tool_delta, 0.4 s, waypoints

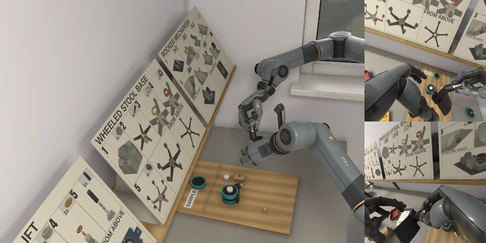R 156 825 1066, 2 60 -80, -97 19 12, 0, tips 17 39 124, 25 59 124, 6 51 121, -13 42 59. L 165 831 960, 17 68 72, 92 -37 13, 86, tips 17 5 124, 28 -98 125, 6 -98 125, -13 -40 67. Base. Camera 1956, -6 59 81, 100 10 0

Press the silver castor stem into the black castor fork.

R498505509485489476500t504513496i499487495m500500500r500500499 L500497508496489493499t500500500i500501500m500501500r500500499 B500500500
